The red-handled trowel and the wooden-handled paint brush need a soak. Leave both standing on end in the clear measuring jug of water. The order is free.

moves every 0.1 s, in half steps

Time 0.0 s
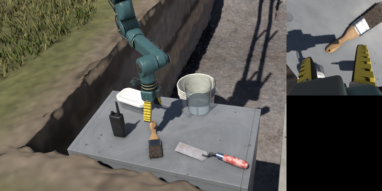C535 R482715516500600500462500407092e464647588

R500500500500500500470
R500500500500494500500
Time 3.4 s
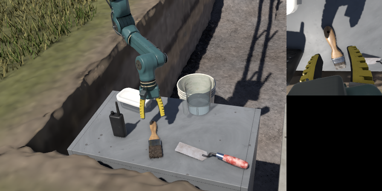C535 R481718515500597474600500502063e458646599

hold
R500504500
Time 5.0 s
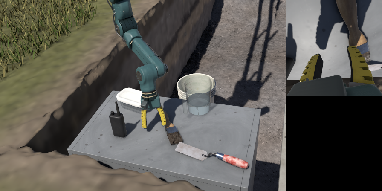C535 R483728512503596473600497502063e461648595

R546480550500498504500
R535518548502498505500
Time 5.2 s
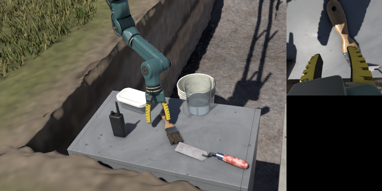C535 R488727519502596474600499503063e458647597

R519538524
R507542508
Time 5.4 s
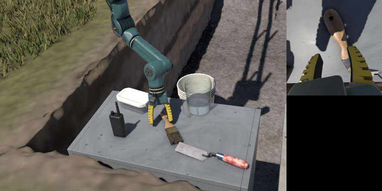C535 R489732520501597474600500503063e457647597

R503532504
R500522500
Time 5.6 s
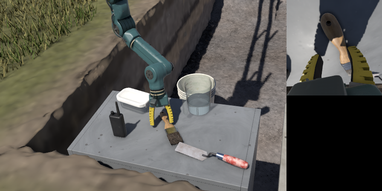C535 R490734520502596473600499503062e458647596

R496518503
hold
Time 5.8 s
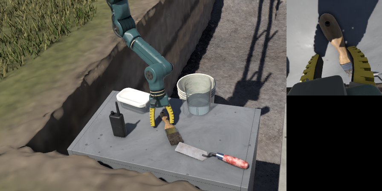C535 R490734519503596473600498504061e458647596

R492516507
hold
